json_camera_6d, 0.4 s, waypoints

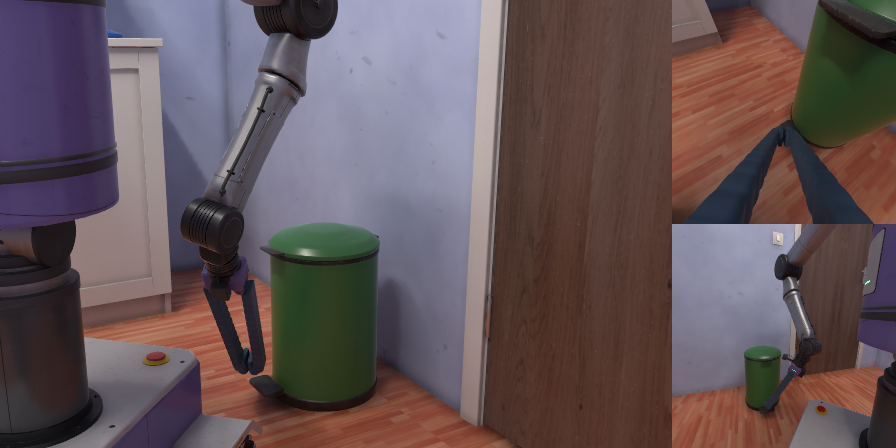R -189 298 1524, 7 72 69, 99 4 -15, 0. Camera 777, 0 -97 -24
{"arm": {"position": [-0.189, 0.298, 1.524], "rotation": [0.137, -0.691, 0.710, 0.988, 0.041, -0.151], "gripper": 0.000}}

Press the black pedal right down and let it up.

{"arm": {"position": [-0.180, 0.304, 1.535], "rotation": [0.138, -0.691, 0.710, 0.988, 0.042, -0.151], "gripper": 0.000}}
